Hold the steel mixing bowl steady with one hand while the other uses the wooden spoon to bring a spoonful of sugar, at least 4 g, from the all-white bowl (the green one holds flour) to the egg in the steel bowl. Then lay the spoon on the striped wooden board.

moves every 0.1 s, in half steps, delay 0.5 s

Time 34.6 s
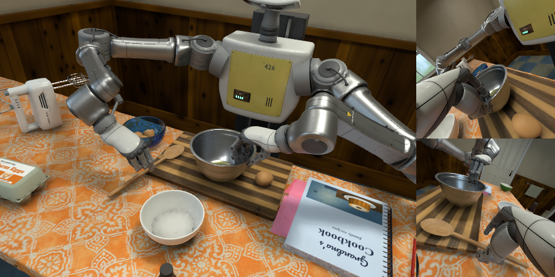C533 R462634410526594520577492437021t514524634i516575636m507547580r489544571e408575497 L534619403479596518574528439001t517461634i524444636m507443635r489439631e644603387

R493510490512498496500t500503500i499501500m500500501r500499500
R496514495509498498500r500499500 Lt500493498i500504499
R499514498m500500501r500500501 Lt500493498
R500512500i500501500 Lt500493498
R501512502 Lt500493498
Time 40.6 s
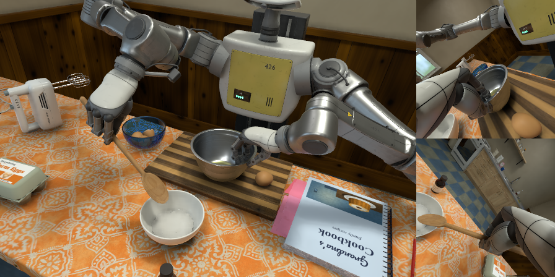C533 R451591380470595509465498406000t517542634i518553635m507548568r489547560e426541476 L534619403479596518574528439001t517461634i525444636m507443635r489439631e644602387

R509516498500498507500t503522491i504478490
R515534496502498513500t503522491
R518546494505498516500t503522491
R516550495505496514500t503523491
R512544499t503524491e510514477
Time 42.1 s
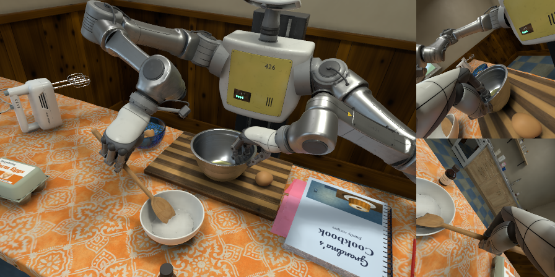C533 R455611378468594507467496406000t517542635i519552635m507548568r489547560e425551471 L534619403479596518574528439001t517461634i525444636m507443635r489439631e644603387

R506530501486500471500t503521492i503482492e478534527
R506530501483500468500t503518494i502485494
R503526500482500466500t503515495i502488495
R495520504482500466500t503514496i501489496
R492514506482500466500t503516495i499486494
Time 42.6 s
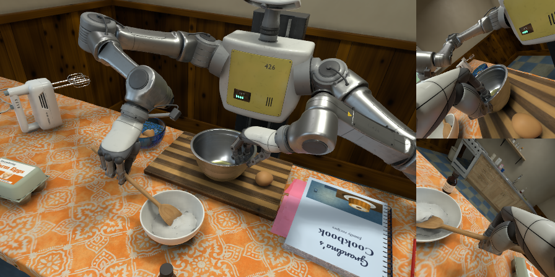C533 R456620378490599496465493406000t517542635i519552635m507548568r489547560e418560477 L534619403479596518574528439001t517461634i525444636m507443635r489439631e644603387

R486510511482500466500t504518494i502484493
R483504510482500466500t504520493i504482492
R486502511487500472500t504522492i504480491
R489502508491500482500t504524490i504479490
Rt504518494i503485494
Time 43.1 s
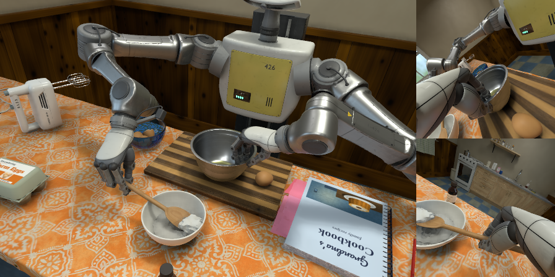C533 R457627377519596482463490408000t517541635i518553635m507548568r489547560e412571488 L534619403479596518574528439001t517461634i525444636m507443635r489439631e644603387

R500498503498500497500
Ri503484493
hold
hold
hold
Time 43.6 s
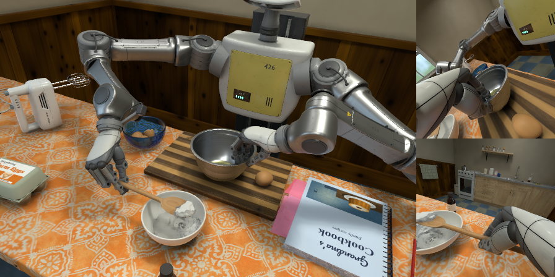C533 R454627378538588472460488409000t517542635i518553635m507548568r489547560e408577497 L534619403479596518574528439001t517461634i525444636m507443635r489439631e644603387

hold
hold
hold
hold
hold
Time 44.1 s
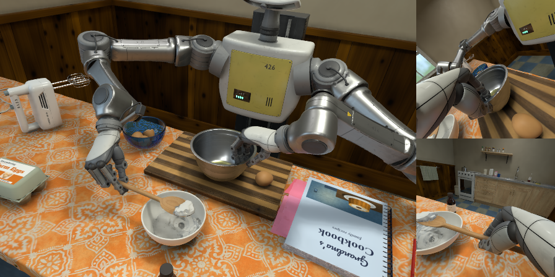C533 R454627379538588472460488409000t517542635i519553635m507548568r489547560e408577497 L534619403479596518574528439001t517461634i525444636m507443635r489439631e644603387

R499490506496502498500
R497478510491502494500
R491464512490494493500
R487456510492484493500e497464522
R486452505496476495500t504519493i503483493e502438513
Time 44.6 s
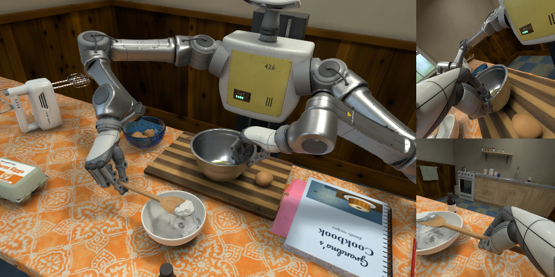C533 R454627378538588472460488409000t517542635i519553635m507548568r489547560e408577497 L534619403479596518574528439001t517461634i525444636m507443635r489439631e644603387

R490452503499470498500
R497458502500468500500t504520492i503481491
R506466501498470501500t505523491i504479490
R518476501500470503500t505524491i504479490
R531486502500468503500
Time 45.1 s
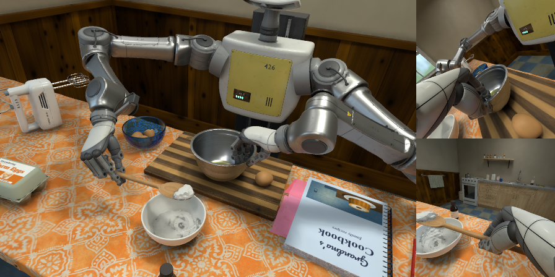C533 R452619380545584471468484406000t517542635i518553635m507548568r489547560e407571503 L534619403479596518574528439001t517461634i525444636m507443635r489439631e644603387

R538490501500466503500
R540494503500466503500
R541496502500466503500
R541494502500468503500t504520492i503482492e507526460
R541494502500468503500t504518493i503484493e510520457
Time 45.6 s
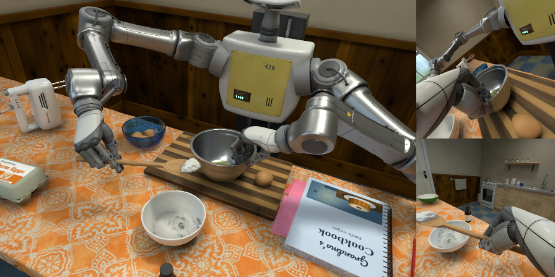C533 R455611380551584483496483402000t517542635i518553635m507548568r489547560e410559499 L534619403479596518574528439001t517461634i525444636m507443635r489439631e644603387

R541494502500468503500
R541494502498466501500t504517494
R540494500500466500500t504517494
R540494500501468502500t504517494
R541494502500468503500t505517494
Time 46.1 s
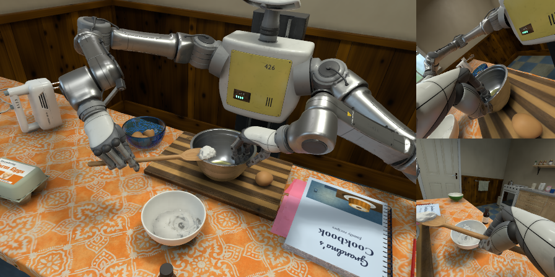C533 R465610381551586498526483405000t517542635i519553635m507548568r489547560e411565491 L534619403479596518574528439001t517461634i525444636m507443635r489439631e644603387

R541494502500468503500t505517494
R541494502500468503500t505517494
R541494502500468503500t505517494
R541492502498468504500t505517494e532506449
R540488503492472509500t505517494e527492460
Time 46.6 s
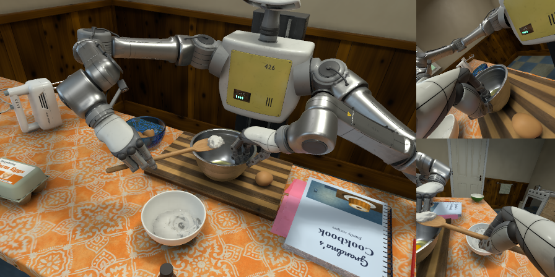C533 R476609381548587513553483417000t517542635i518553635m507548568r489547560e415570480 L534619403479596518574528439001t517461634i525444636m507443635r489439631e644603387

R536482505484478515500t505517494
R527478510477488520500t505517494
R518476511474496522500t505517494
R514474512471500524500t505517494
R514474512471502524500t505517494
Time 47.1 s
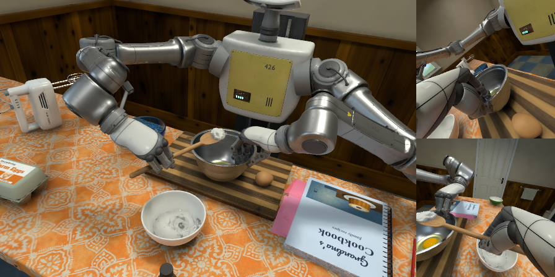C533 R486608382539589523575484436000t517542635i518553635m507548568r489547560e422572468 L534619403479596518574528439001t517461634i525444636m507443635r489439631e644603387

R517478512471502524500t505517494
R519480516472500523500t505517494e497460522
R520480520471500524500t505517494
R521480522471500524500t505517494
R522478523473500520500t505517494
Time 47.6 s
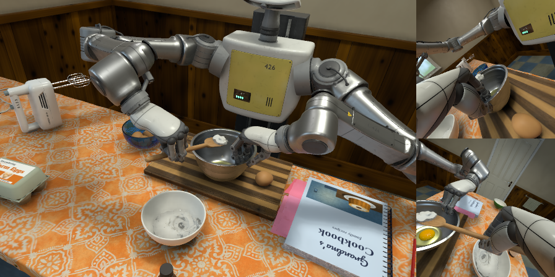C533 R490603383518598502581486443000t517542635i518553635m507548568r489547560e421563472 L534619403479596518574528439001t517461634i525444636m507443635r489439631e644603387

R521476524476500518500t505517494
R522474526478498517500t505517494
R522474526479498518500t505517494
R516478521484500515500t505517494
R512484516489500508500t505518494
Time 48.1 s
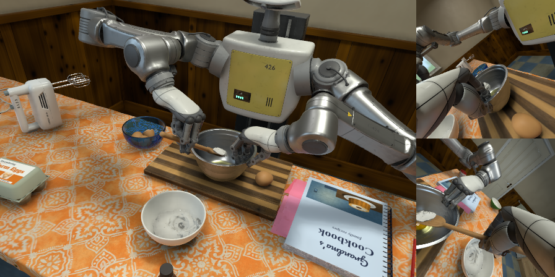C533 R495598386496597477584490446000t517542635i518553635m507548568r489547560e420553479 L534619403479596518574528439001t517461634i525444636m507443635r489439631e644603387

Rt505517494
R502496503498500501500t505517494
Rt505517494i503485494
Rt505517494
Rt505517494
